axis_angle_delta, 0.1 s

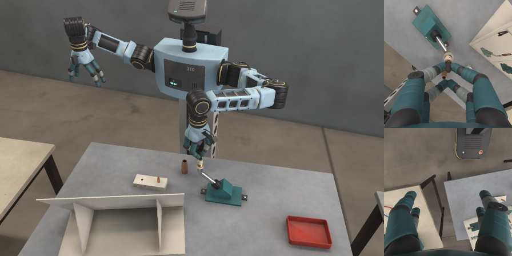R 363 -333 326, 0 0 -100, 0 100 0, 112, tips 19 -66 131, 19 66 131, -19 66 131, -19 -66 131. L 486 198 204, -1 0 -100, 86 -51 -1, 4, tips 19 11 130, 19 -9 131, -19 -5 130, -19 5 130. Base. Camera 1244 455 972, -73 -27 -63, -35 94 1

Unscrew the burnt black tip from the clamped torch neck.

right position: 0.0 0.0 0.0; rotation: 0.89 0.44 -0.06 0.1; thumb: 0.0 0.0 0.0; index: 0.0 0.0 0.0; middle: 0.0 0.0 0.0; ring: 0.0 0.0 0.0
left position: 1.2 -0.2 0.1; rotation: 0.00 -0.01 1.00 37.0; gripper: 0.0; thumb: 0.0 -1.8 -0.9; index: 0.0 3.0 -1.9; middle: 0.0 2.6 -1.8; ring: 0.0 -2.6 -1.8
base: 0.0 0.0 0.0
